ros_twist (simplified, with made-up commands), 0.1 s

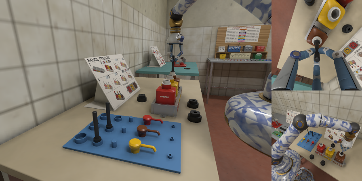R 449 -412 237, 1 0 -100, 100 2 1, 9, tips 0 -12 146, 12 7 147, -10 6 146. Base. Camera 346 524 314, 34 -90 -29, -94 -35 -2

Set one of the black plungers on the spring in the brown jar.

twist: {linear: {x: 0.002, y: 0.004, z: -0.115}, angular: {x: 0.00, y: 0.00, z: 0.00}}
gripper: {position: 0.000}
thumb: {thumb_x: 0.000, thumb_y: 0.000, thumb_z: 0.000}
index: {index_x: 0.000, index_y: 0.000, index_z: 0.000}
middle: {middle_x: 0.000, middle_y: 0.000, middle_z: 0.000}
cmd_vel: {linear: {x: 0.000, y: 0.000}, angular: {z: 0.00}}
